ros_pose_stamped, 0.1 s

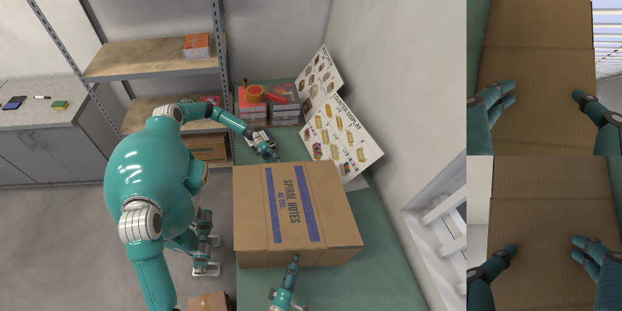R 491 -318 141, 46 89 -6, 0 -7 -100, 80, tips 0 -49 145, 12 48 147, -12 48 147. L 491 94 138, 46 -89 -7, 0 -8 100, 83, tips 0 50 146, 12 -50 147, -12 -50 146. Base. Camera 353 -531 1015, -6 63 -78, 100 -1 -9
right_pose: {position: {x: 0.4910, y: -0.3181, z: 0.1409}, orientation: {x: -0.709, y: 0.161, z: -0.175, w: 0.664}}
right_gripper: {position: 0.0800}
right_thumb: {thumb_x: 0.0000, thumb_y: -0.0490, thumb_z: 0.1453}
right_index: {index_x: 0.0115, index_y: 0.0481, index_z: 0.1467}
right_middle: {middle_x: -0.0115, middle_y: 0.0480, middle_z: 0.1470}
left_pose: {position: {x: 0.4907, y: 0.0937, z: 0.1384}, orientation: {x: 0.714, y: 0.160, z: 0.171, w: 0.659}}
left_gripper: {position: 0.0826}
left_thumb: {thumb_x: 0.0000, thumb_y: 0.0495, thumb_z: 0.1456}
left_index: {index_x: 0.0115, index_y: -0.0500, index_z: 0.1467}
left_middle: {middle_x: -0.0115, middle_y: -0.0503, middle_z: 0.1463}
base: {forward: 0.0000, left: 0.0000, turn_left: 0.000}

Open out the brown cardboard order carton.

right_pose: {position: {x: 0.4910, y: -0.3183, z: 0.1388}, orientation: {x: -0.711, y: 0.162, z: -0.174, w: 0.662}}
right_gripper: {position: 0.0805}
right_thumb: {thumb_x: 0.0000, thumb_y: -0.0492, thumb_z: 0.1452}
right_index: {index_x: 0.0115, index_y: 0.0481, index_z: 0.1471}
right_middle: {middle_x: -0.0115, middle_y: 0.0477, middle_z: 0.1470}
left_pose: {position: {x: 0.4908, y: 0.0919, z: 0.1381}, orientation: {x: 0.707, y: 0.164, z: 0.172, w: 0.666}}
left_gripper: {position: 0.0827}
left_thumb: {thumb_x: 0.0000, thumb_y: 0.0505, thumb_z: 0.1456}
left_index: {index_x: 0.0115, index_y: -0.0495, index_z: 0.1467}
left_middle: {middle_x: -0.0115, middle_y: -0.0497, middle_z: 0.1463}
